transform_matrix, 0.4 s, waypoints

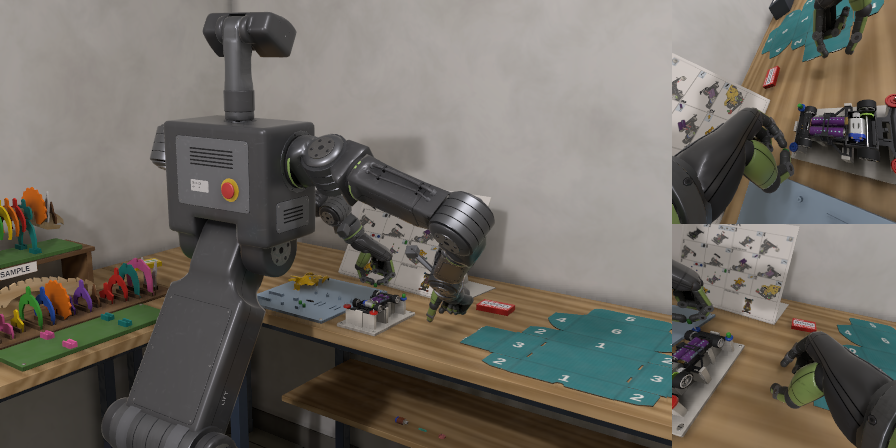R 340 -309 47, 20 48 -86, 98 -13 15, 17, tips 15 24 124, 15 70 125, 7 44 74, -10 40 66, -21 39 60. L 411 -99 56, 1 1 -100, -58 81 0, 0, tips 17 -35 107, 19 -54 108, 7 -45 63, -10 -42 56, -22 -42 51. Base. Camera -1182 -1092 664, 80 56 -23, 57 -82 0
right matrix: 0.039 0.979 0.199 0.340 0.868 -0.132 0.478 -0.309 0.495 0.154 -0.855 0.047; gripper: 0.017; thumb: 0.015 0.024 0.124; index: 0.015 0.070 0.125; middle: 0.007 0.044 0.074; ring: -0.010 0.040 0.066; little: -0.021 0.039 0.060
left matrix: -0.814 -0.581 0.007 0.411 -0.581 0.814 0.008 -0.099 -0.010 0.002 -1.000 0.056; gripper: 0.000; thumb: 0.017 -0.035 0.107; index: 0.019 -0.054 0.108; middle: 0.007 -0.045 0.063; ring: -0.010 -0.042 0.056; little: -0.022 -0.042 0.051
base: 0.000 0.000 0.000

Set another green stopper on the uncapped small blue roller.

right matrix: 0.039 0.979 0.199 0.340 0.869 -0.131 0.478 -0.309 0.494 0.154 -0.856 0.047; middle: 0.006 0.043 0.073; little: -0.021 0.039 0.059
left matrix: -0.814 -0.580 0.004 0.408 -0.580 0.814 0.009 -0.108 -0.009 0.005 -1.000 0.054; thumb: 0.019 -0.040 0.104; index: 0.020 -0.050 0.106; little: -0.021 -0.042 0.051
